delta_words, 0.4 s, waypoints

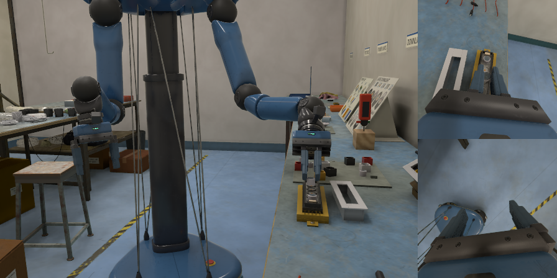R -316 262 986, 14 97 -19, -79 -1 -62, 94. L 244 253 853, -19 62 -76, -97 0 25, 19. Base. Camera 330, 0 19 98, 100 2 0

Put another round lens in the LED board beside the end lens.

R right 0 L left 4 down 11 near 26 tipaway 0 close 3 B500500500
